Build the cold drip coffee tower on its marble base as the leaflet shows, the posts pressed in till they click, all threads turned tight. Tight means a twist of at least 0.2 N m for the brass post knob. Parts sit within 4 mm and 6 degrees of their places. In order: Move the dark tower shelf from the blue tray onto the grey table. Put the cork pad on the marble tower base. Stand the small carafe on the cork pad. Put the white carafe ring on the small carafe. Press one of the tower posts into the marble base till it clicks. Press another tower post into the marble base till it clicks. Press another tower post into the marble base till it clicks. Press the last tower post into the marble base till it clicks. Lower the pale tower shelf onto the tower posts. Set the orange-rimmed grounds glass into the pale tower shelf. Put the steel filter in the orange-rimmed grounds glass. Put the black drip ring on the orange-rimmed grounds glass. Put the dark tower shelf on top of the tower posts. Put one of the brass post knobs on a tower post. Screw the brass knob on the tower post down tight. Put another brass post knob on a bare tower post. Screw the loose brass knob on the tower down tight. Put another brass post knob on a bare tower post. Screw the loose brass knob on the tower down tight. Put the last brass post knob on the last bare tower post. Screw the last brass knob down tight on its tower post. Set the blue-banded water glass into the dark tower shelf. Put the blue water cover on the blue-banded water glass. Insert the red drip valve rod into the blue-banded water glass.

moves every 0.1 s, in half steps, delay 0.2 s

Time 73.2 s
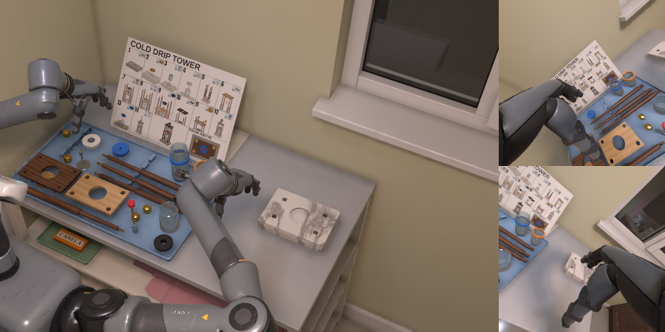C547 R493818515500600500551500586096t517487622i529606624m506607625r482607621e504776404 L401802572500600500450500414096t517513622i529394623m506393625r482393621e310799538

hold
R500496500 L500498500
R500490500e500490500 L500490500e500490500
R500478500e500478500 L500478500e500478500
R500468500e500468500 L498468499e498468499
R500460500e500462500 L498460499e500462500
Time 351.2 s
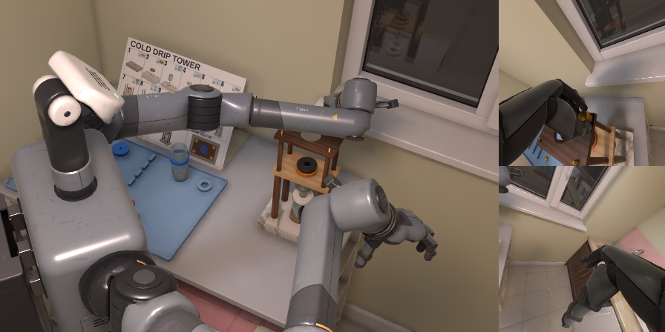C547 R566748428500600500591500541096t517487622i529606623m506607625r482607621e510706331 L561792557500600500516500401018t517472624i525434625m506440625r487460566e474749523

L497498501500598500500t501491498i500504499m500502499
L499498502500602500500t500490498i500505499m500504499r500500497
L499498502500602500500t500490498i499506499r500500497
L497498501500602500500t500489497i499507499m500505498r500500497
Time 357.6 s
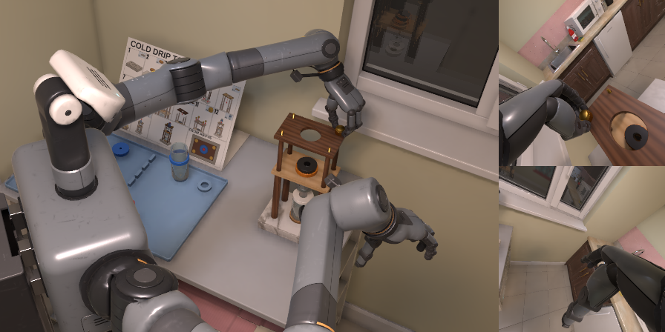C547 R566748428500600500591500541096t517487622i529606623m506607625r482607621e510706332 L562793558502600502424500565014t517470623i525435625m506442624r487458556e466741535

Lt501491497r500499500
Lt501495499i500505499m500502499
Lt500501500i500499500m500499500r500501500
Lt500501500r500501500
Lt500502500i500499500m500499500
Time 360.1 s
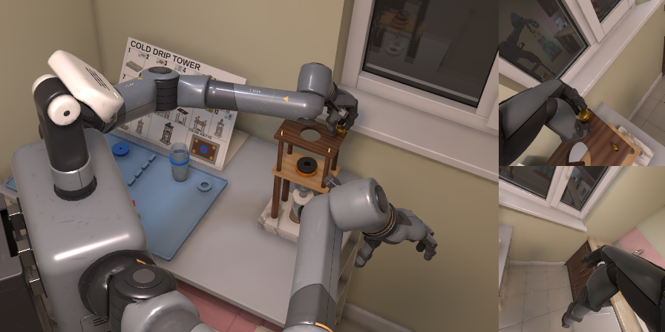C547 R566748428500600500591500541096t517487622i529606623m506607625r482607621e510706331 L560792557499600500442499418027t516475623i526431625m506432624r487460567e457753538

L501502498501406503500
L501502498501412503500
L500500496501428503500e575454423
L497498497501460503500i500499500
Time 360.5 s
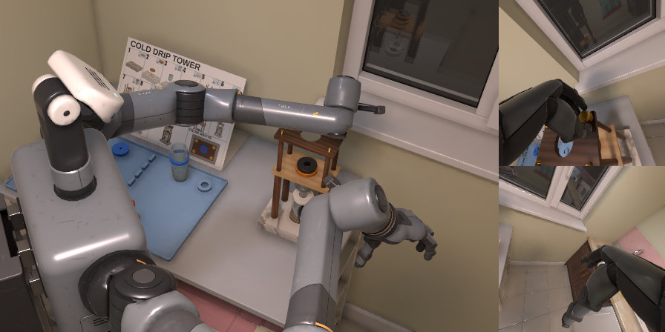C547 R566748428500600500591500541096t517487622i529606623m506607625r482607621e510706332 L561792557500600500509500400026t516475623i525432625m506432624r487460567e474750522

hold
L496500500499498502500
hold
hold
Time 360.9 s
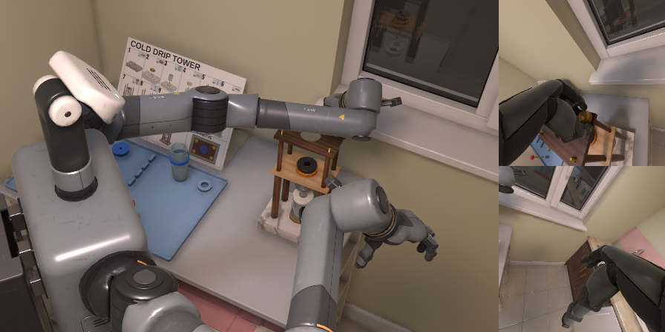C547 R566748428500600500591500541096t517487622i529606623m506607625r482607621e510706331 L561792557499600500534500406027t516475623i526431625m506432624r487460567e480745516

Lt500497500i500504500m500503500
L505502498501502498500t500496500i500505500m500504500
L504502500501504498500i500505500m500504500
L502500501501508498500t500497500i500501500m500504500
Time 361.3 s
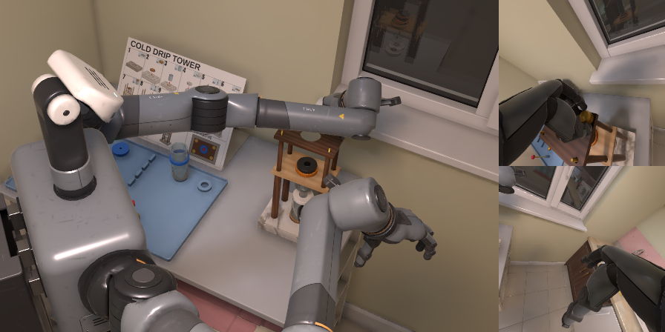C547 R566748428500600500591500541096t517487622i529606623m506607625r482607621e510706331 L561792557499600500533500406022t516473623i525433625m506434624r487460567e480745516

L500500500501512498500t500497500m500504500
L499500502500522500500t500501500i500502499m500499500
L499500502500540500500t501496499i500505499m500501499r500500499
L499500502500568500500t501492498i499506499m500503499r500500497
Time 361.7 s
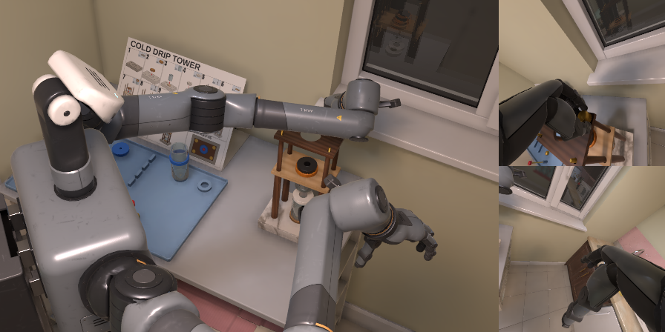C547 R566748428500600500591500541096t517487622i529606623m506607625r482607621e510706331 L561792557500600501526501404019t517471624i525434625m506437625r487460567e477747520

L497500501498592499500t501490498m500504499
L496498500498600499500t500490498i500505499m500504499r500500497
L496498500500602500500t500490497m500504498r500500497
L497498501500602500500t500489497i499507498m500506498r500500497
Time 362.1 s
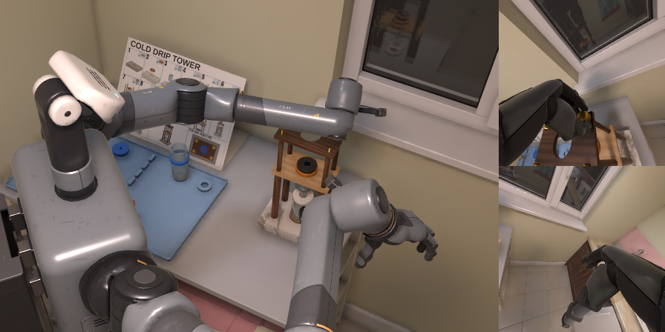C547 R566748428500600501591500541096t517487622i529606623m506607625r482607621e510706331 L561793557500600501471500404017t517470623i525436625m506437624r487460564e461752535

L499498502500602500500r500500497
L499498502500602500500r500500497
L499498502500602500500
L499498502498602499500
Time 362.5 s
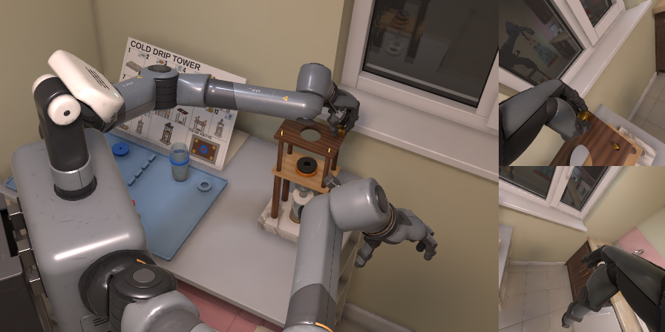C547 R566748428500600501591500541096t517487622i529606623m506607625r482607621e510706331 L561793557499600502408500460016t517470623i525436625m506437624r487460560e449751544

L501498503497602501500r500499498
L501498503500602500500
L501498503498602499500
L503498499498576499500t499490497r500498499
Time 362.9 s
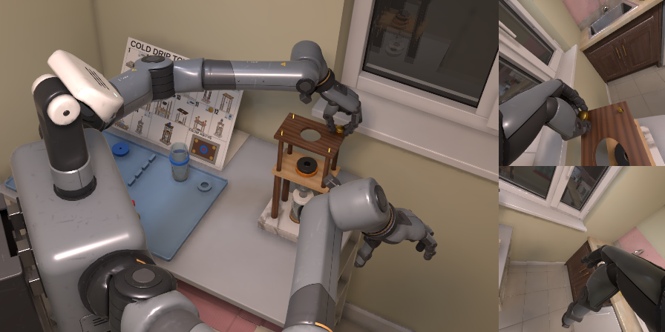C547 R566748428500600500591500541096t517487622i529606623m506607625r482607621e510706331 L561793558499600503403499525016t517470623i525436625m506437624r487460558e454746543

L502498496498536499500
hold
hold
Lt500492498i500504499m500503499
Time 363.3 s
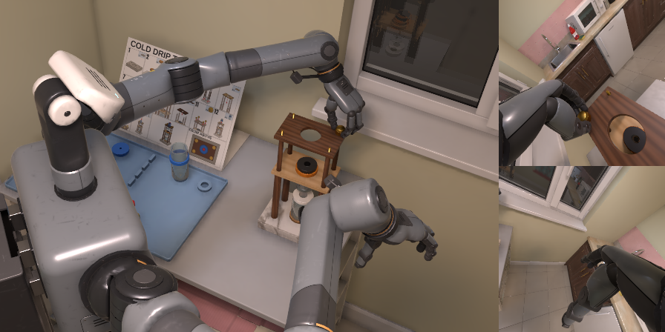C547 R566748428500600500591500541096t517487622i529606623m506607625r482607621e510706332 L561793557501600502424499565017t516471623i525437625m506438624r486458557e465741536

L500496500497494501500t500496499i500502499m500501499
L501496503497484501500t501500500i500500499m500501500
L501496503499460502500t500501500i500499500m500499500
L497496501499438502500t500501500i500498500m500499500
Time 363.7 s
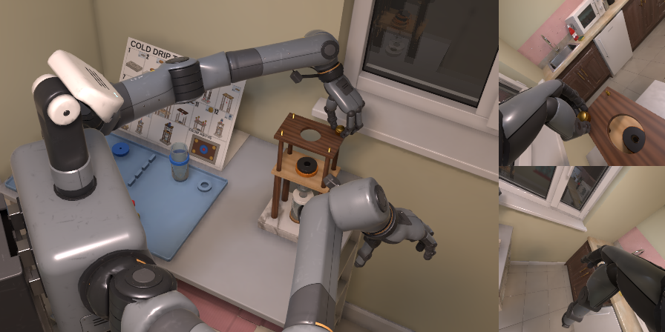C547 R566748428500600500591500541096t517487622i529606623m506607625r482607621e510706331 L561793557500600501421500562018t516471623i525437625m506437624r486457556e464742537

L496500500500424500500t500502500i500498501m500497500
L496502498501414498500t500503500i500497500m500496500e443540522
L499502497499410497500t500502500m500497500
L501500498498406499500
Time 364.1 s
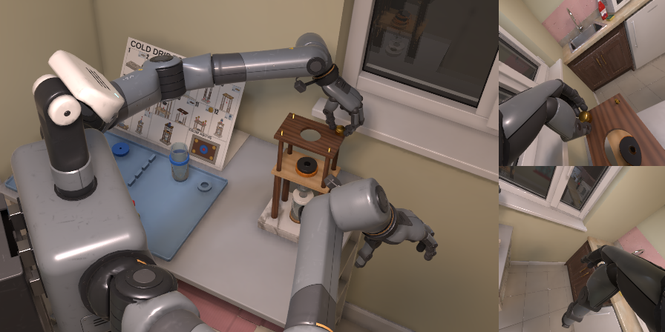C547 R566748428500600500591500541096t517487622i529606623m506607625r482607621e510706331 L561792558499600501402499518022t516473623i525433625m506435625r486457556e451748544

L503500499500402500500
L503502499500402500500m500499500r500501502
L501502498500402500500i500499500r500501505
L501500498502402501500m500499500r500501505
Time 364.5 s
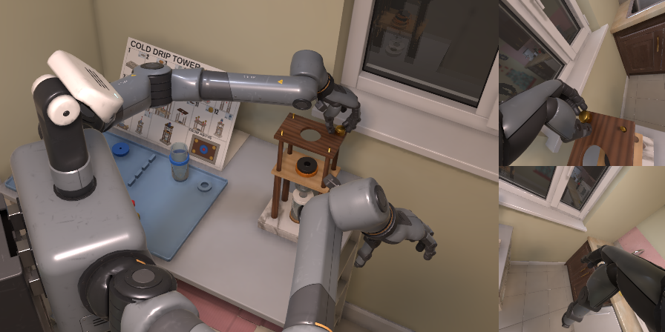C547 R566748428500600500591500541096t517487622i529606623m506607625r482607621e510706331 L561792557500600500418500442026t516475623i525432625m506432625r486458557e451753542

L502500501501402503500r500501505
L503502499501402503500t501500500r500501505
L501502498501406503500r500501505
L499502497501416503500
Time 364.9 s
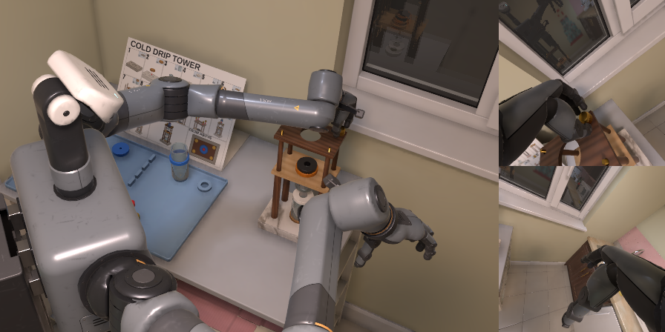C547 R566748428500600500591500541096t517487622i529606623m506607625r482607621e510706332 L561792558501600500470500405027t516475623i526431625m506432625r487459562e465754531

L500504496500424504500e577446421
L497502497498446504500
hold
hold
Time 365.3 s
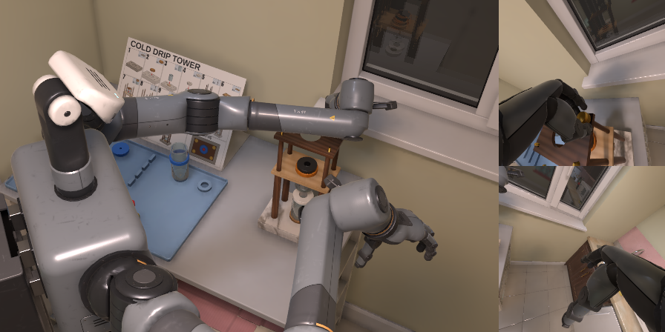C547 R566748428500600500591500541096t517487622i529606623m506607625r482607621e510707331 L562793557500600500529500404027t517475623i526431625m506432625r487460567e480746516

L497500501
hold
Lt500499500i500501500m500501500
L501500498502500501500t500495500i500505500m500505500
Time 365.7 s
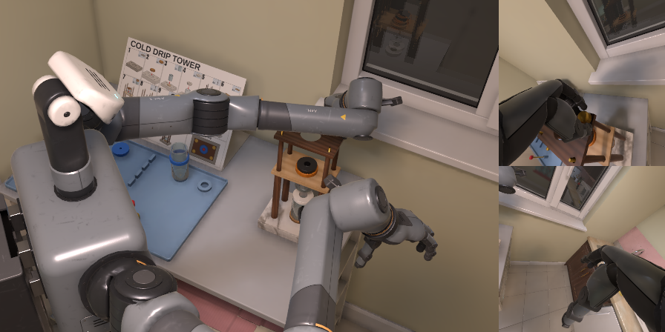C547 R566748428500600500591500541096t517487622i529606623m506607625r482607621e510706331 L561792557500600500534500406027t517475623i526431625m506432625r487460567e481745515

L499500497502502501500
L498500499503506499500i500505500m500505500
L497500501501508498500t500496500i500501500m500501500
L497500501500518500500t500497499i500502499m500502499
